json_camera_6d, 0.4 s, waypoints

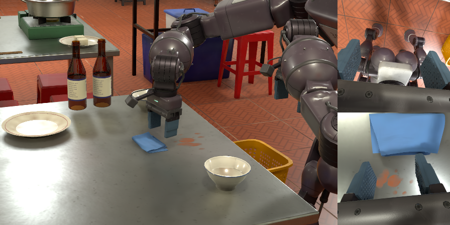R -17 42 1568, -6 92 39, -63 -33 70, 62. L 317 -31 1436, -3 93 35, -38 -34 86, 94. Camera 1273, 3 -93 -36
{"right": {"position": [-0.017, 0.042, 1.568], "rotation": [-0.774, 0.206, -0.599, -0.630, -0.335, 0.700], "gripper": 0.062}, "left": {"position": [0.317, -0.031, 1.436], "rotation": [-0.926, 0.108, -0.363, -0.377, -0.340, 0.862], "gripper": 0.094}}

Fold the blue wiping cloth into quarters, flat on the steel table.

{"right": {"position": [-0.022, 0.081, 1.581], "rotation": [-0.767, 0.208, -0.608, -0.639, -0.337, 0.691], "gripper": 0.062}, "left": {"position": [0.317, -0.031, 1.436], "rotation": [-0.926, 0.108, -0.363, -0.377, -0.340, 0.862], "gripper": 0.094}}
